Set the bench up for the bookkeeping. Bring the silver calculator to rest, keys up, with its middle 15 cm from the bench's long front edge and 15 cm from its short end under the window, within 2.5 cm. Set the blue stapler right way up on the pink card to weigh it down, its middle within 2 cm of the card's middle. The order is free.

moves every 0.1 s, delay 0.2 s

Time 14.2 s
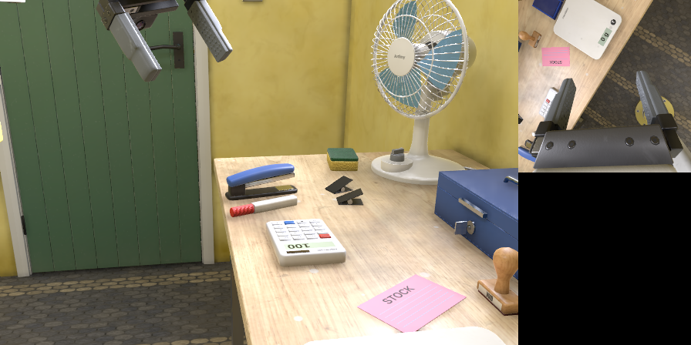C517 R486509357552579466432514428068

hold
R502502507500498501500
R505506519501495502500
R508511533501492504500
R509515546502490505500
R510516553502488506500
R509516555501486506500
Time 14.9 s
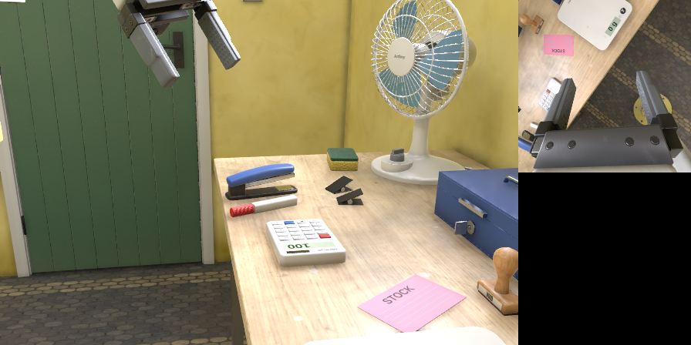C517 R488511365551581470437512424068

R509516556500486505500
R508515556500486505500
R508515556500486504500
R508515556500487504500
R509515556500487504500
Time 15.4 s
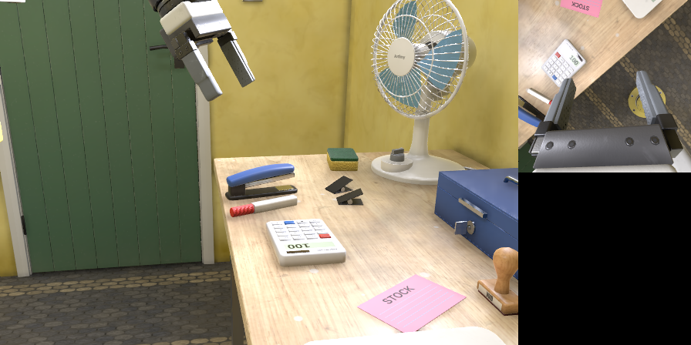C517 R493520397548586484458507410068

R509515556500487503500
R509515555499487502500
R509515555499487502500
R509515555499487501500
R509515555499488500500
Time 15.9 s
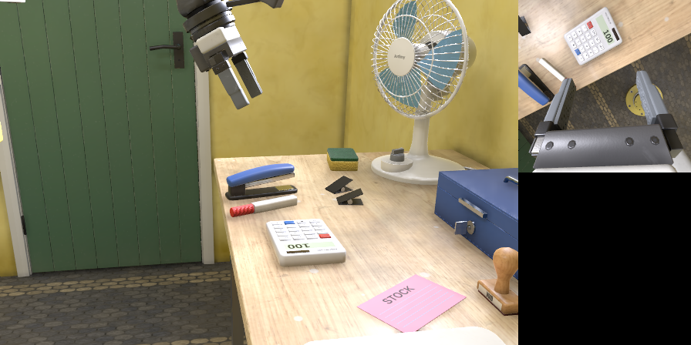C517 R498528426546589494480504402068

R509515555500488500500
R509516555500488500500
R509518554499488500500
R509520553499488500500
R509523552500488500500
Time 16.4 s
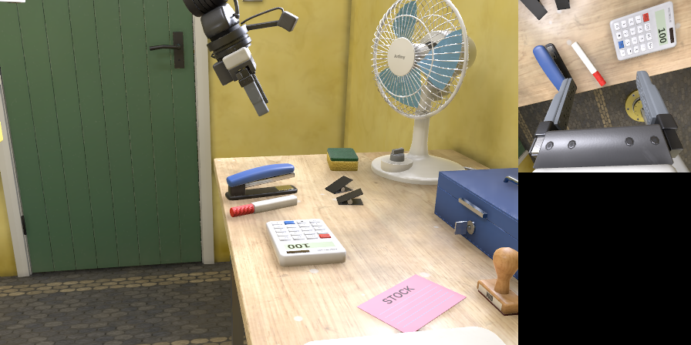C517 R502537456545589502502502400068

R508527550500488501500
R507531546499488501500
R506533542499488501500
R505530535499490501500
R504523525500492501500
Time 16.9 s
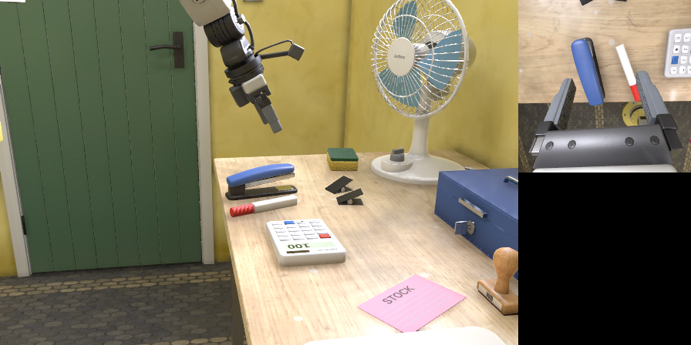C517 R507551482543590510524500403068

R502514514500495501500
hold
hold
hold
hold
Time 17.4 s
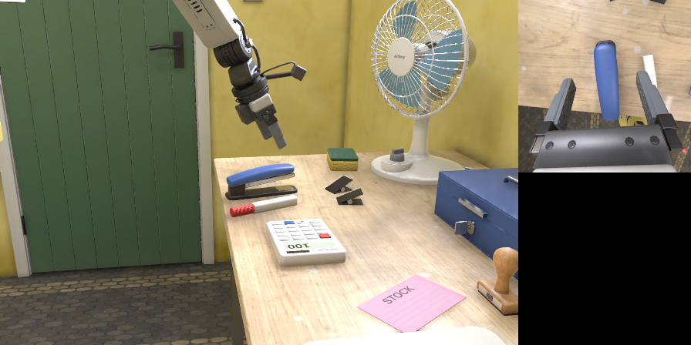C517 R508559491540591514533500406068

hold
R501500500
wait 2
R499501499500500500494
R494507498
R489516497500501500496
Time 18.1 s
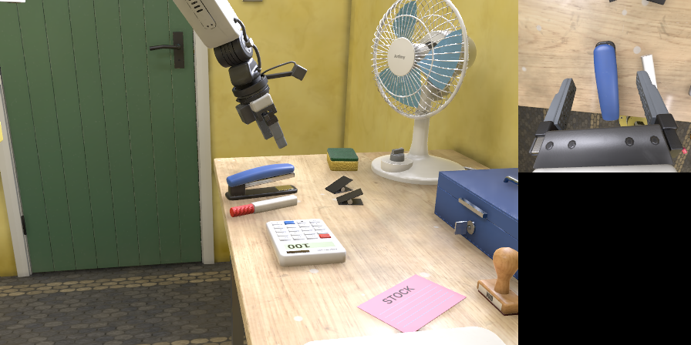C517 R508559491540591514533500406066

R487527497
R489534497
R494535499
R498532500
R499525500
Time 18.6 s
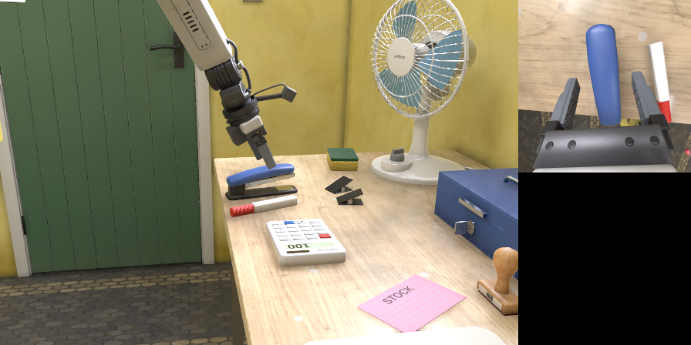C517 R503572489540591513532500405058

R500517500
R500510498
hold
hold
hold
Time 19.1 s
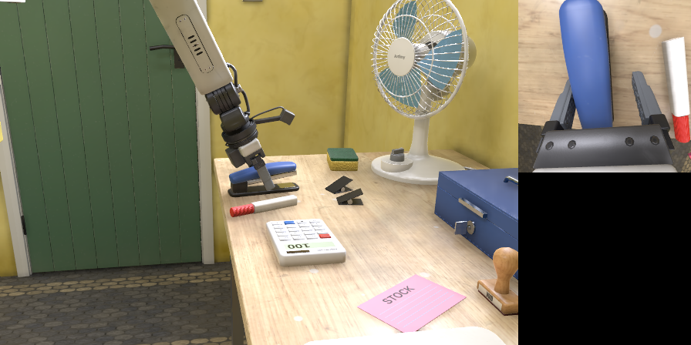C517 R503581490540590514532500405058

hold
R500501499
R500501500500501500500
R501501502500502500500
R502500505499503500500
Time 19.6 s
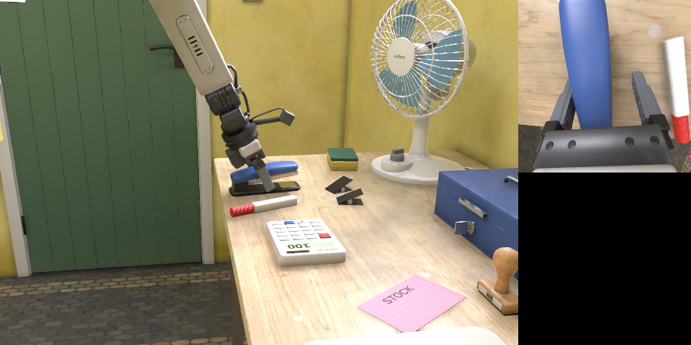C517 R503581490540591514532500405058

R503499507500503500500
R504499508
R503500505500501500500
hold
hold
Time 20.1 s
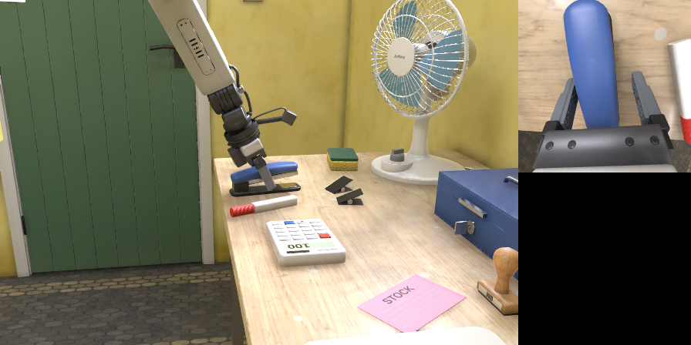C517 R504581492541591512528500404058

hold
R500500500500500500460
R500500500500500500460
R500500500500500500460
R500500500500500500490
R500500500500500500490
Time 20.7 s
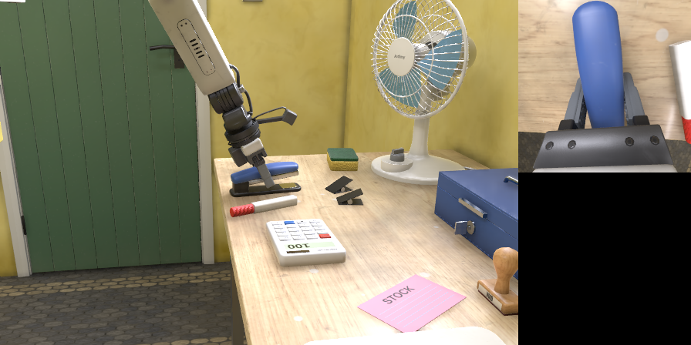C517 R504581493541591512528500404035

R500500500500500500490
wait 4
R501488498501499500500
R503476494
R509466483501497498500
R513464471500495497500
R517472460500495497500
R520484453500495497500
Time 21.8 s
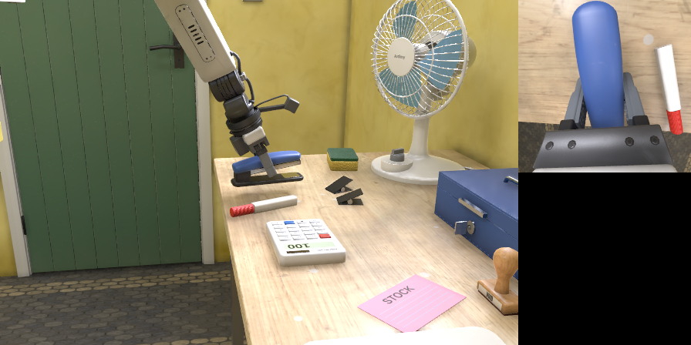C517 R506573489541590513530500405035

R522494449501494497500
R522498450501494497500
R520500454501495498500
R518500458501495499500
R516500463501496500500
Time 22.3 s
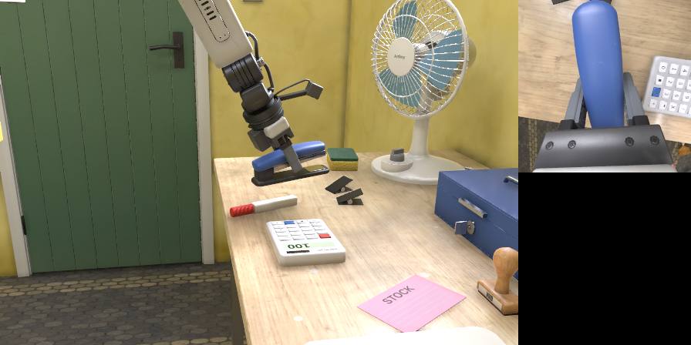C517 R516565465544588519540499408035

R513500470500496500500
R511500474499497501500
R510500475499497502500
R512499473500497502500
R515499465499496503500
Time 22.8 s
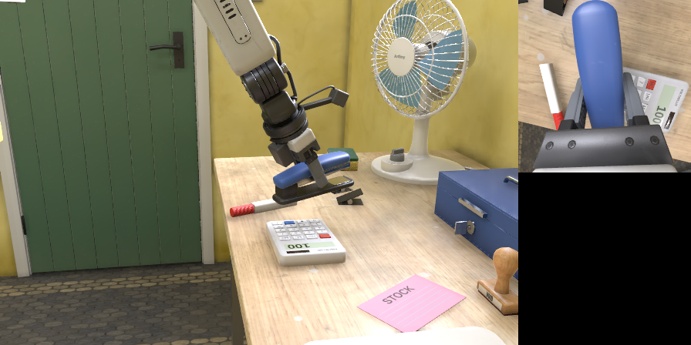C517 R524565447544587523547500412035

R519499457498495503500
R521499451498494503500
R522499448498494502500
R522500448498495502500
R522501449498495501500
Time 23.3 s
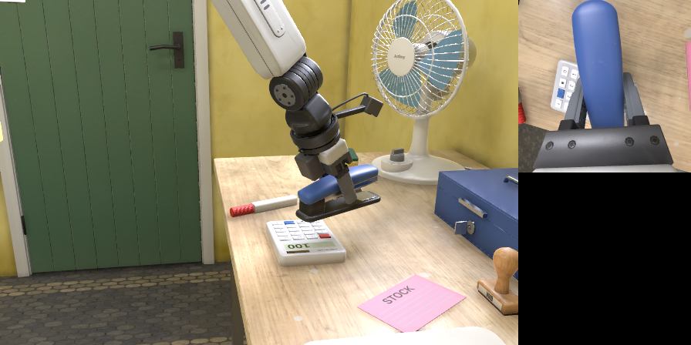C517 R533565427538589525554501416035

R521505452499495501500
R519511457499495500500
R513515468499495500500
R508515480
R504510491500499500500
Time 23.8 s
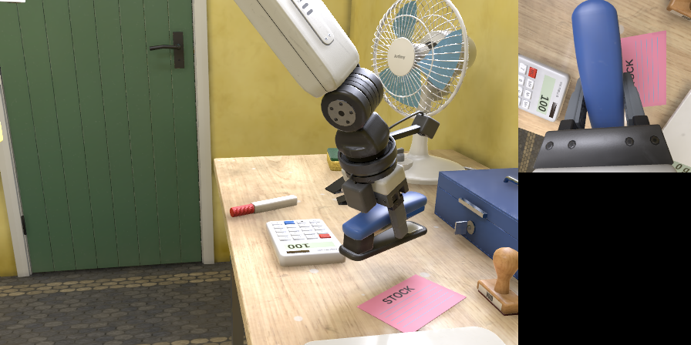C517 R543567403533591526561501420035

hold
hold
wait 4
R500499501
hold
hold
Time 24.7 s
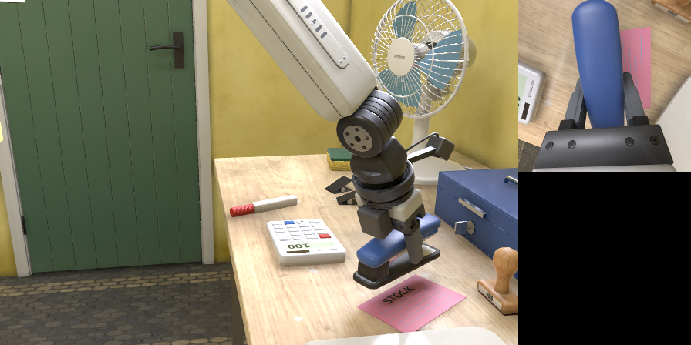C517 R546572396532591527564500423035

hold
R504504494500499500500
R509509488
R509512487
R508513491
R505513495
